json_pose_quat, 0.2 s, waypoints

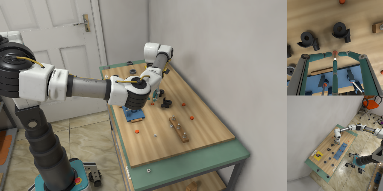R 613 -35 64, 0 0 -100, -81 -59 0, 24, tips 0 -18 200, 16 9 200, -16 9 200. Base. Camera 154 -885 782, 35 73 -59, 89 -45 -3
{"arm": {"position": [0.613, -0.035, 0.064], "rotation": [0.002, 0.891, -0.455, -0.001], "gripper": 0.024, "thumb": [0.000, -0.018, 0.200], "index": [0.016, 0.009, 0.200], "middle": [-0.016, 0.009, 0.200]}, "base": [0.000, 0.000, 0.000]}

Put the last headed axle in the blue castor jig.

{"arm": {"position": [0.613, -0.036, 0.053], "rotation": [0.002, 0.890, -0.455, 0.000], "index": [0.017, 0.010, 0.200], "middle": [-0.015, 0.009, 0.200]}}
